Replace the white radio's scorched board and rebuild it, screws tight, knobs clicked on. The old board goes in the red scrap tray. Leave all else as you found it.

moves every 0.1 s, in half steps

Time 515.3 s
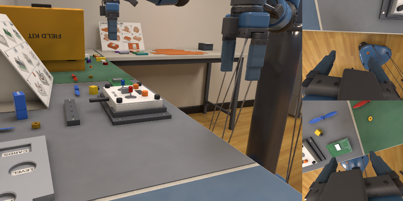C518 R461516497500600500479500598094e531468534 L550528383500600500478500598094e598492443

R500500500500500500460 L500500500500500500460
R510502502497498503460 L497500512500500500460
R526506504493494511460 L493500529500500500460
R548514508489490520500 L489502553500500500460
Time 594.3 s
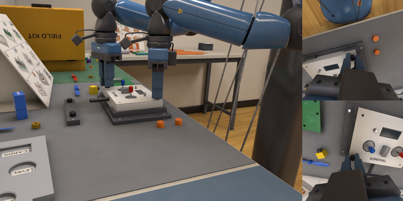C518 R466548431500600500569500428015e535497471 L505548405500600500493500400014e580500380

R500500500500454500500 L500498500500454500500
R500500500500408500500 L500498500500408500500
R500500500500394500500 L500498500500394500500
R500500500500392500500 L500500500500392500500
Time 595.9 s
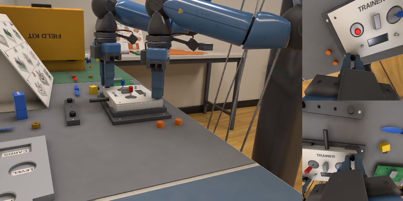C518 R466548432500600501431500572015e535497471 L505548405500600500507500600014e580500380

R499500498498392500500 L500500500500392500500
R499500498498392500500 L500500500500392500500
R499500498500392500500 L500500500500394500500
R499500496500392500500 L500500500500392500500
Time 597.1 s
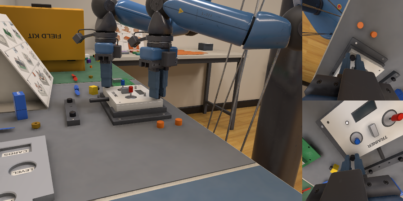C518 R466548432499600501501501400015e535497471 L505548405500600500426500433017e580500380

R502500499499484498500 L500500498500484500500
R502500499500566500500 L500500500500566500500
R502500499500602500500 L500500500500602500500
R502500499500610500500 L502498500500608500500
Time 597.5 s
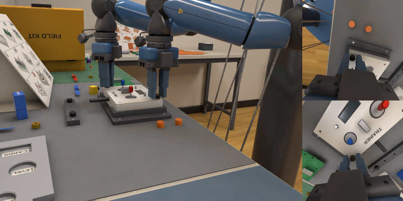C518 R466548431500600500464500407023e535497471 L505548405500600500406500465022e580500380

R500500500500608500500 L502498500500606500500
R500500500500608500500 L500500500500608500500
R500500500500608500500 L500500500500608500500
R500500500500606500500 L500500500500606500500
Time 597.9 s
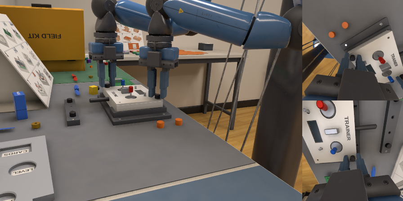C518 R466548431500600500407500464023e535497471 L505548405500600500411500545022e580500380

R500500500500608500500 L500500500500608500500
R500498500500608500500 L500500500500608500500
R500498500500608500500 L500500500500608500500
R500500500500608500500 L500500500500608500500
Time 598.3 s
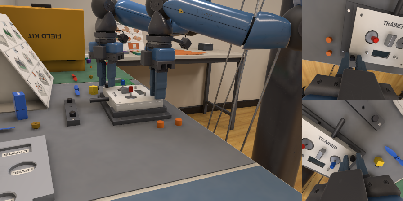C518 R466548431500600500411500545023e535497471 L505548405500600500473500596022e580500380

R500500500500608500500 L500498500500608500500
R500500500500606500500 L500498500500606500500
R500500500500606500500 L500500500500606500500
R502500500500608500500 L500500500500608500500
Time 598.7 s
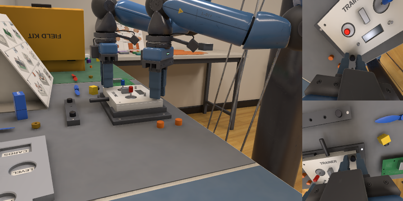C518 R466548431500600500472500596023e535497471 L505548405500600500552500585022e580500380

R500498500500608500500 L500500500500608500500
R500498500500608500500 L502500500500608500500
R500500500500608500500 L502500500500608500500
R500500500500608500500 L500500500500608500500
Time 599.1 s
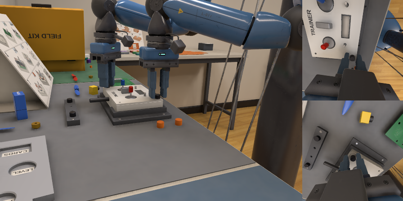C518 R466548431500600500552500585023e535497471 L505548405500600500598500519022e580500380

R500500500500608500500 L500500500500608500500
R500500500500608500500 L500498500500608500500
R500498500500606500500 L500498500500606500500
R500498500500606500500 L500500500500606500500
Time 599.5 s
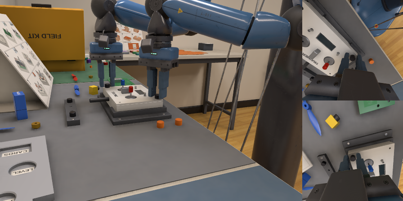C518 R466548431500600500598500520023e535497471 L505548405500600500580500440022e580500380

R500500500500608500500 L500500500500608500500
R500500500500608500485 L500500500500608500486
R500500500500608500500 L500500500500608500500
R500498500500600500500 L500500500502600500500
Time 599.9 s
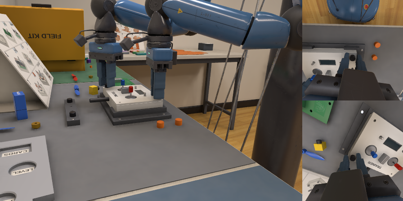C518 R466548431500600500586500450023e535497471 L505548405500600500520499402022e580500381

R502498500500562500500 L500498500502562500500
hold
hold
R500500500500500500500 L502498500500500500500
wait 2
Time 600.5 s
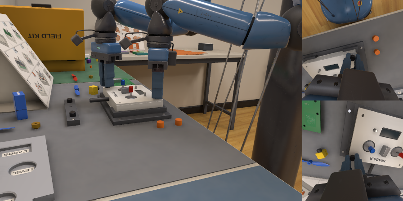C518 R466548432500600500569500428014e535497471 L505548405500600500493500400015e580500380

R500500500500454500500 L500498500500454500500
R500500500500408502500 L500498500500408500500
R500500500500394502500 L502498500500394500500
R500500500500392500500 L502498500500392500500
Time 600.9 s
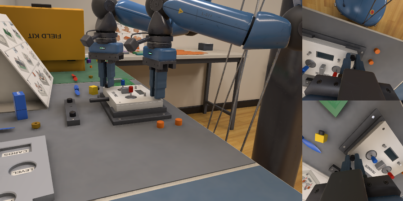C518 R466548431500600500599500485014e535497471 L505548405500600500555500417015e580500380

R500500500500392500500 L502498500500392500500
R500500500500392500500 L502500500500392500500
R500500500500394500500 L502500500500394500500
R500500500500394500500 L500500500500394500500
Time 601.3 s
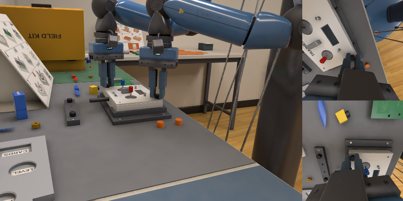C518 R466548431500600500584500554014e535497471 L505548405500600500597500474015e581500380

R500500500500392500500 L500500500500392498500
R498500500500392500500 L500500500500392498500
R498500500500392500500 L500500500500392500500
R498500500500392500500 L500500500500392500500
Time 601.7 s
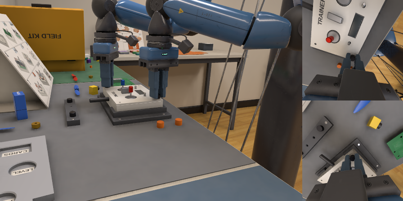C518 R466548432500600500506500600014e535497471 L505548405500600500578500562015e580500380

R498500500500392500500 L500500500500392500500
R499500498500392500500 L500500500500392500500
R499500498500392500500 L500500500500392500500
R499500498500392500500 L500500500500392500500
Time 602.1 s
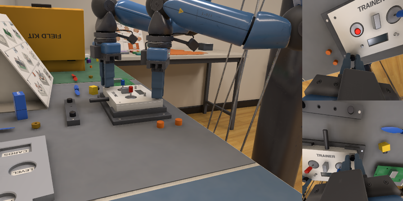C518 R466548432500600500431500572014e535497471 L505548405500600500507500600015e580500380

R499500498500392500500 L500500500500392500500
R499500498498392500500 L500500500500394500500
R499500496498392500500 L500500500500394500500
R499500496498392500500 L500500500500392500500
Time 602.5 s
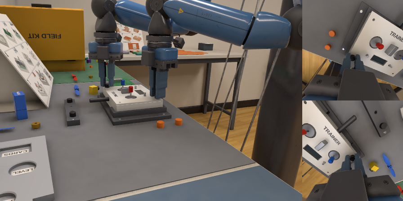C518 R466548432500600501400500498014e535497471 L505548405500600500432500573015e580500380

R499500496498392500500 L500500498500392500500
R501500496498392500500 L500500498500392500500
R501500496498392500500 L500500498500392500500
R501500496498392500500 L500500498500392500500
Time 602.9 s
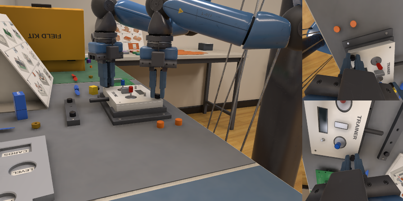C518 R466548432500600500434500425014e535497471 L505548405500600500400500498015e580500380

R501500496500392500500 L500500498500392500500
R501500496500394500510 L500500498500392500510
R502500499500392500508 L500500498500392500508
R502500499500406500500 L500500498500408500500
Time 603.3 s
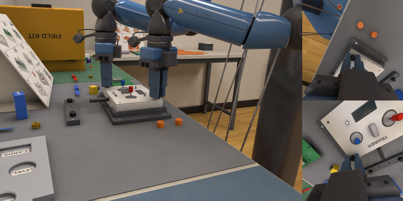C518 R466548432499600500510500400014e535497471 L505548405500600500433500426016e580500380

R502500499500484500500 L500500500500484500500
R500500498500566500500 L500500500500566500500
R500500500500602500500 L500500500500602500500
R500500500500608500500 L500500500500608500500
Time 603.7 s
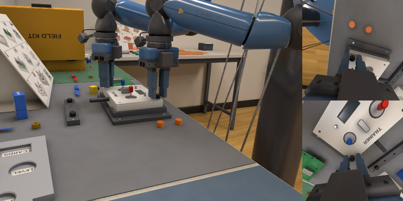C518 R466548431500600500463500407022e535497471 L505548405500600500406500465023e580500380

R500500500500608500500 L500498500500608500500
R500500500500608500500 L500498500500608500500
R500498500500608500500 L500500500500608500500
R500498500500608500500 L502500500500608500500
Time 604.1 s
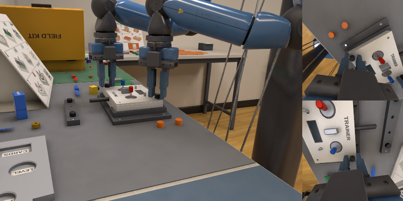C518 R466548431500600500407500464022e535497471 L505548405500600500411500545023e580500380

R500500500500608500500 L502500500500606500500
R502500500500608500500 L500500500500608500500
R500500500500606500500 L500500500500608500500
R500500500500606500500 L500498500500606500500
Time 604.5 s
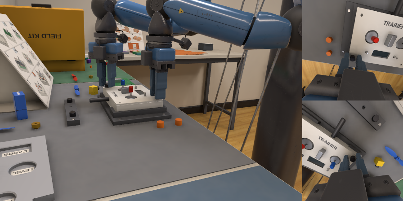C518 R466548431500600500410500544022e535497471 L505548405500600500473500596023e581500380

R500498500500608500500 L500498500500608500500
R500498500500608500500 L500500500500608500500
R500500500500608500500 L500500500500608500500
R500500500500608500500 L500500500500608500500
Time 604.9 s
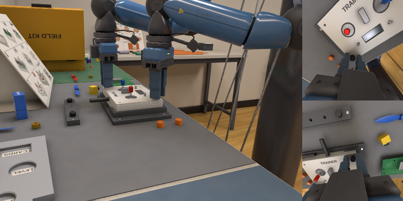C518 R466548431500600500472500596022e535497471 L505548405500600500553500585023e581500380

R500500500500608500500 L500500500500606500500
R500500500500608500500 L500500500500608500500
R502500500500606500500 L500498500500608500500
R502498500500606500500 L500498500500606500500
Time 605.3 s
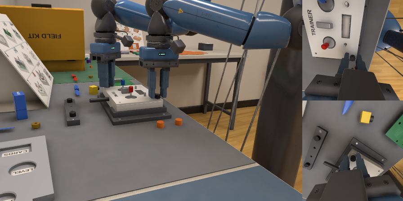C518 R466548431500600500552500586022e535497471 L505548405500600500598500519023e580500380

R500498500500608500500 L500500500500608500500
R500500500500608500500 L502500500500608500500
R500500500500608500500 L500500500500608500500
R500500500502608500500 L500500500500608500500
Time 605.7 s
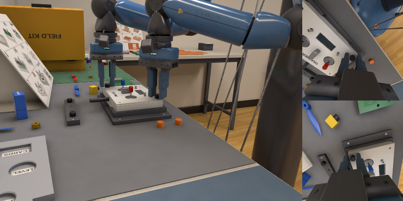C518 R466548431500600500598500519022e535497471 L505548405500600500580500440023e580500380

R500500500502608500500 L500500500500608500500
R500500500500608500486 L500500500500606500485
R500498500500608500500 L500500500500606500500
R500498500500600500500 L502498500500600500500
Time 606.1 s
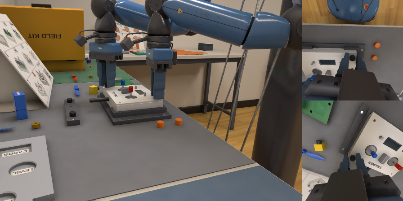C518 R466548431500600500581500441020e535497471 L505548405501600500511500401023e580500381

R500500500500560502500 L502498500502562500500
R500500500500520502500 L500500500502522500500
hold
hold
hold
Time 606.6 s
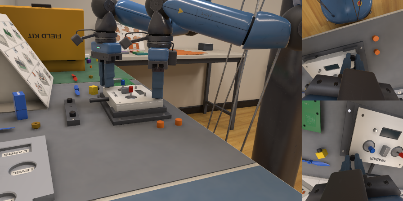C518 R466548431500600500569500428015e535497471 L505548405500600500493500400014e580500380

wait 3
R500502500
hold
hold
R500502500500454500500 L500500500500454500500
R500502500500408500500 L500500500500408500500
R500502500500394500500 L500500500500394500500
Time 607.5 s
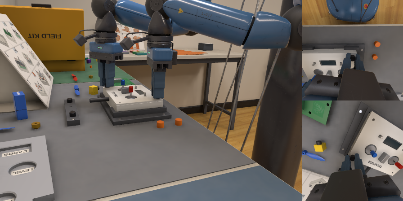C518 R466548431500600500590500455015e535497471 L505548405500600500527500404014e580500380

R500502500500392500500 L500500500500392500500
R500502500500390500500 L500500500500392500500
R500502500500390500500 L500500500500392500500
R498502500500392500500 L500500500500392500500
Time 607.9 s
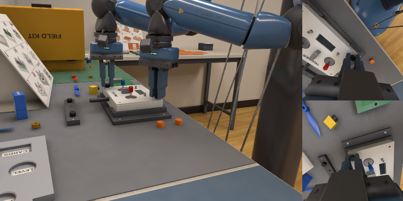C518 R466548431500600500593500536015e535497471 L505548405500600500589500455014e580500380

R498502500500392500500 L500500500500392500500
R498502500500390500500 L500500500500392500500
R498502500500390500500 L500500500500392500500
R498502500500392500500 L500500500500394500500
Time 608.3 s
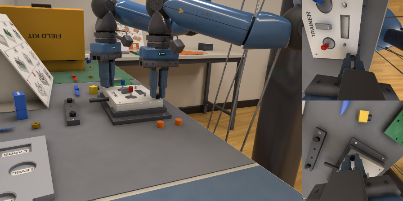C518 R466548432500600500537500593015e535497471 L505548405500600500594500535014e580500380

R498502500500392500500 L500500500500392500500
R498502500500390500500 L500500500500392500500
R496502499500390500500 L500500500500392500500
R497502497498390500500 L500500500500392500500
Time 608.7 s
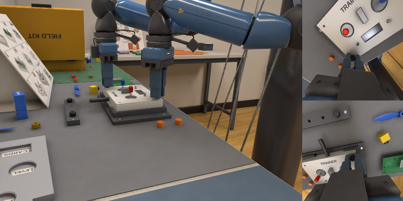C518 R466548432501600501456500590015e535497471 L505548405500600500537500593014e580500380

R497502497498392501500 L500500500500394500500
R499502498498392501500 L500500500500392500500
R499502498498390500500 L500500500500392500500
R499502496500390500500 L500500500500394500500
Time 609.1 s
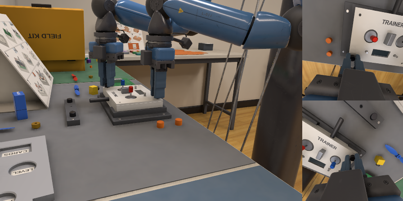C518 R466548432500600500404500529015e535497471 L505548405500600500457500590014e580500380

R499502498500392500500 L500500500500392500500
R499502496498392500500 L500500500500392500500
R501502496498390500500 L500500500500392500500
R501502496498390500500 L500500500500392500500
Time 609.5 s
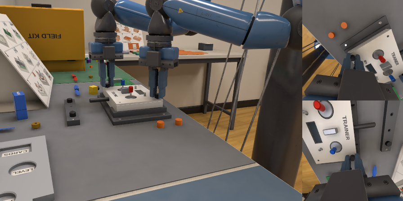C518 R466548432500600501414500449015e535497471 L505548405500600500404500529014e580500380

R500502498498390500500 L500500498500392500500
R500502498498392500500 L500500498500392500500
R500502498500392500500 L500500500500392500500
R502502499500390500500 L500500500500392500500
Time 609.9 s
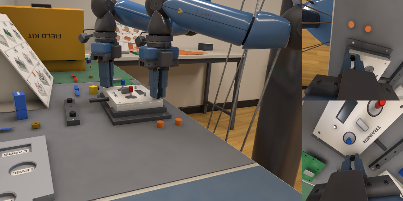C518 R466548432500600500479500402015e535497471 L505548405500600500414500449014e580500380

R502502499500398500500 L500500500500400502500
R502496499500438500500 L500494500500440502500
R502492499 L500490500500480500500
R500492498498496500500 L500492500
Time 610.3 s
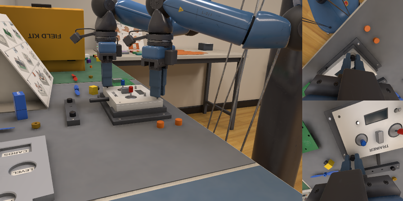C518 R466547431500600500527501404015e535497471 L505547405500600500447500415014e580500380

hold
R500498500
hold
R500498500
R500484500
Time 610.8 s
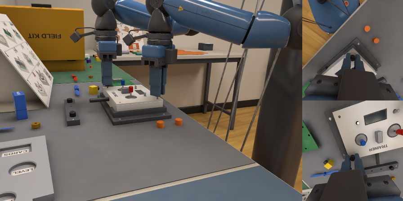C518 R466546431500600500528500404015e535497471 L505547405500600500447500415014e580500380

R499472498500506500500
R492480492500532500500
R485492484500560498500
R479504476500584498500
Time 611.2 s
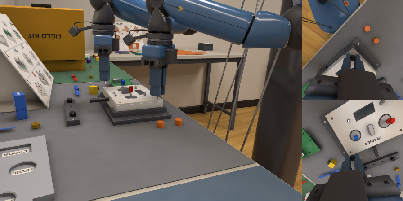C518 R464542430500600500504500400015e532496469 L505547405500600500447500415014e580500381

R474510471502598500500
R474514471502602500500
R474514471500602502500
R474512471500602502500
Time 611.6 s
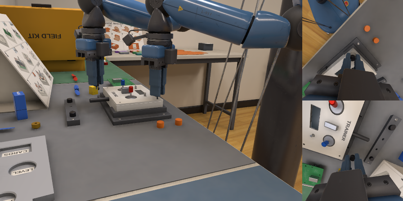C518 R458545423500600500433500426015e526493465 L505547405500600500447500415014e580500381

R474512473500604500500
R472512472500604500500
R472514470500604502500
R475514469500604502500
